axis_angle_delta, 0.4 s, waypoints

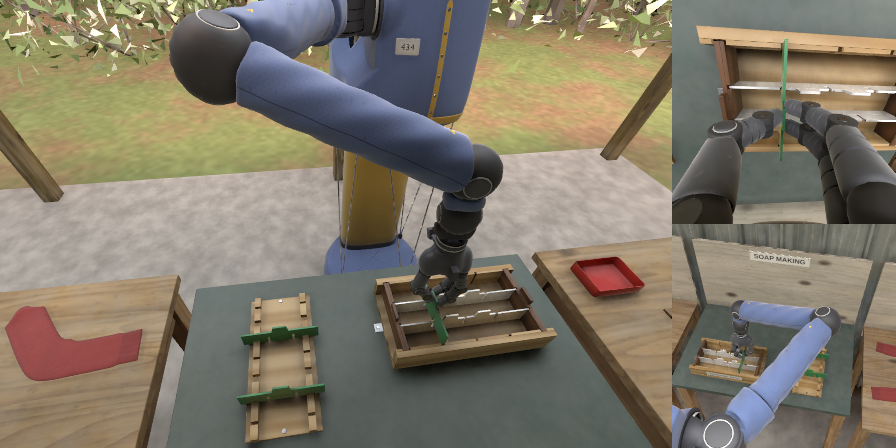R 712 -88 947, 3 6 -100, 2 100 6, 0, tips 0 -11 176, 15 9 178, -15 10 178. Base. Camera 1087 -394 1605, -69 11 -71, 14 99 2

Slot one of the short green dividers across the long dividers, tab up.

position: 0.2 0.0 -1.0; rotation: -0.21 0.98 0.01 1.5; thumb: 0.0 1.8 -0.9; index: 0.0 -1.5 -0.7; middle: 0.0 -1.3 -0.5
base: 0.0 0.0 0.0
